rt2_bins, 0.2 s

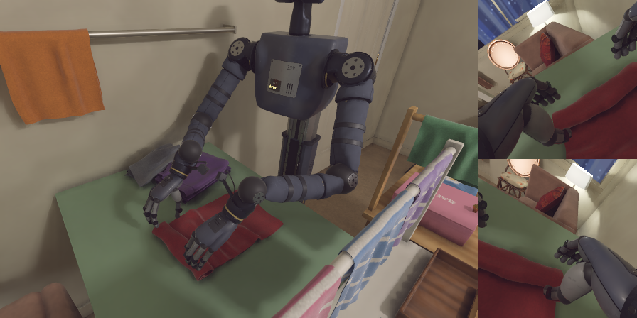R 623 -62 871, 15 15 -98, 98 -17 12, 55, tips 15 13 124, 21 84 126, 4 83 125, -13 85 122, -28 86 109. L 633 109 872, 9 -19 -98, -98 17 -12, 58, tips 15 -10 124, 21 -83 126, 4 -84 125, -12 -84 122, -27 -86 109. Base. Camera 919 458 1441, -66 -54 -53, -64 76 3

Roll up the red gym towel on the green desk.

0 133 127 119 129 144 128 92 128 127 128 128 129 128 128 128 128 128 128 128 128 128 128 133 127 119 129 144 128 97 128 129 128 128 127 128 128 127 128 128 128 128 128 128 128 128 128 128
